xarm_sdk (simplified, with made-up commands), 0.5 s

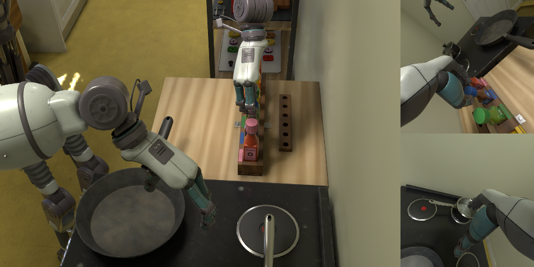R 805 -244 326, 0 0 -100, 100 0 0, 119, tips 21 -14 152, 30 130 154, 6 130 155. L 715 210 196, 17 6 -98, -35 94 0, 37, tips 21 -29 153, 34 -86 155, 9 -87 154. Base. Camera 1191 -673 1084, -42 56 -71, 83 55 -5
right.set_servo_cartesian([804.7, -244.4, 325.7, 179.9, 0.0, 90.0])
right.set_gripper_position(850)
right.move_thumb(21.3, -13.6, 151.9)
right.move_index(30.0, 129.6, 153.6)
right.move_middle(5.7, 130.3, 154.5)
left.set_servo_cartesian([714.7, 210.1, 196.3, -179.8, 10.3, -159.7])
left.set_gripper_position(265)
left.move_thumb(21.5, -29.3, 153.4)
left.move_index(33.8, -86.5, 154.6)
left.move_middle(9.1, -87.2, 154.4)
base.move(0.0, 0.0, 0.0)

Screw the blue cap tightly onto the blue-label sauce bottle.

right.set_servo_cartesian([805.0, -244.6, 324.5, 179.9, 0.0, 90.0])
right.move_index(30.0, 129.5, 153.6)
right.move_middle(5.7, 130.2, 154.5)
left.set_servo_cartesian([715.4, 208.4, 195.5, -179.6, 8.7, -139.3])
left.set_gripper_position(266)
left.move_thumb(21.4, -29.5, 153.4)
left.move_index(33.8, -87.0, 154.6)
left.move_middle(9.2, -87.1, 154.4)
